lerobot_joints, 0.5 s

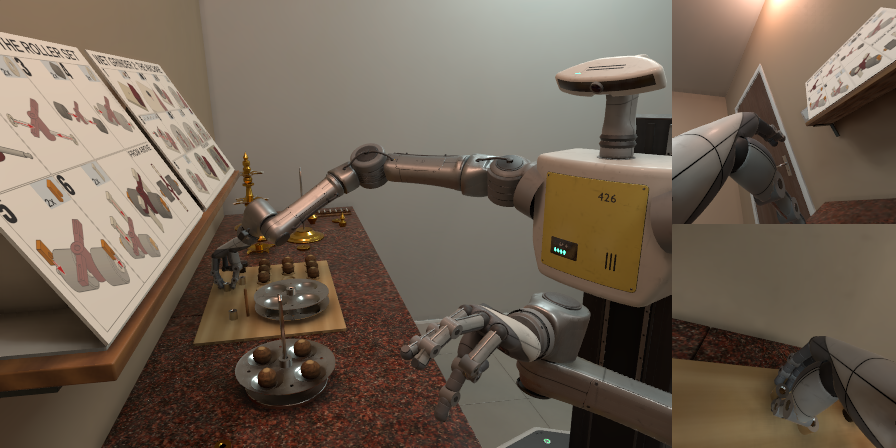R joints 70 79 -98 69 71 -37 77, 702 -715 30, 10 8 -99, 64 -77 0, 19, tips 16 33 134, 26 67 135, 7 68 135, -11 43 71. L joints 41 47 -48 115 -33 -71 94, 722 212 237, 89 2 -46, -44 -23 -87, 104, tips 9 10 133, 25 -111 135, 7 -113 136, -11 -44 71. Torso joints 579. Base. Camera 1027 575 558, -46 -85 -27, -87 49 -5
{"right_j1.pos": 69.7, "right_j2.pos": 79.4, "right_j3.pos": -97.9, "right_j4.pos": 68.7, "right_j5.pos": 70.8, "right_j6.pos": -36.8, "right_j7.pos": 77.2, "right_grip.pos": 18, "right_thumb_x.pos": 15.6, "right_thumb_y.pos": 32.5, "right_thumb_z.pos": 134.1, "right_index_x.pos": 25.6, "right_index_y.pos": 67.1, "right_index_z.pos": 135.4, "right_middle_x.pos": 6.6, "right_middle_y.pos": 67.6, "right_middle_z.pos": 135.5, "right_ring_x.pos": -10.6, "right_ring_y.pos": 43.4, "right_ring_z.pos": 71.3, "left_j1.pos": 41.1, "left_j2.pos": 47.1, "left_j3.pos": -47.5, "left_j4.pos": 114.8, "left_j5.pos": -33.3, "left_j6.pos": -71.3, "left_j7.pos": 93.9, "left_grip.pos": 100, "left_thumb_x.pos": 8.7, "left_thumb_y.pos": 10.3, "left_thumb_z.pos": 132.6, "left_index_x.pos": 25.4, "left_index_y.pos": -110.9, "left_index_z.pos": 135.4, "left_middle_x.pos": 6.5, "left_middle_y.pos": -113.2, "left_middle_z.pos": 135.6, "left_ring_x.pos": -10.7, "left_ring_y.pos": -43.7, "left_ring_z.pos": 71.0, "t1.pos": 578.6, "forward.pos": 0.0, "left.pos": 0.0, "turn_left.pos": 0.0}

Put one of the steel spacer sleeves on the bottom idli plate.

{"right_j1.pos": 69.7, "right_j2.pos": 79.4, "right_j3.pos": -97.9, "right_j4.pos": 68.9, "right_j5.pos": 70.6, "right_j6.pos": -36.8, "right_j7.pos": 77.3, "right_grip.pos": 1, "right_thumb_x.pos": 16.5, "right_thumb_y.pos": 41.3, "right_thumb_z.pos": 132.6, "right_index_x.pos": 25.0, "right_index_y.pos": 60.9, "right_index_z.pos": 134.7, "right_middle_x.pos": 6.6, "right_middle_y.pos": 62.4, "right_middle_z.pos": 134.1, "right_ring_x.pos": -10.6, "right_ring_y.pos": 43.4, "right_ring_z.pos": 69.3, "left_j1.pos": 41.1, "left_j2.pos": 47.1, "left_j3.pos": -47.5, "left_j4.pos": 114.8, "left_j5.pos": -33.3, "left_j6.pos": -71.3, "left_j7.pos": 93.9, "left_grip.pos": 100, "left_thumb_x.pos": 8.6, "left_thumb_y.pos": 10.3, "left_thumb_z.pos": 133.1, "left_index_x.pos": 26.1, "left_index_y.pos": -112.8, "left_index_z.pos": 134.6, "left_middle_x.pos": 6.1, "left_middle_y.pos": -112.7, "left_middle_z.pos": 135.8, "left_ring_x.pos": -10.7, "left_ring_y.pos": -43.6, "left_ring_z.pos": 70.8, "t1.pos": 578.6, "forward.pos": 0.0, "left.pos": 0.0, "turn_left.pos": 0.0}
